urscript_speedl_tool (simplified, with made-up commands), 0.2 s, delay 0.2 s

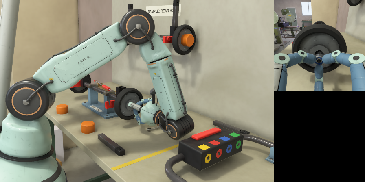R -2 323 981, -60 0 80, 69 50 52, 15, tips 0 -16 133, 14 7 132, -13 7 133. Base. Camera 422, 1 25 97, 100 -2 0

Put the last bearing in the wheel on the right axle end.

speedl(in_tool([0.000, -0.002, 0.052, 0.00, 0.00, 0.00]), a=5)
rq_move(230)
set_thumb([0.000, 0.030, -0.035])
set_index([-0.030, -0.015, -0.060])
set_middle([0.035, -0.020, -0.065])
set_base([0.000, 0.000, 0.00])
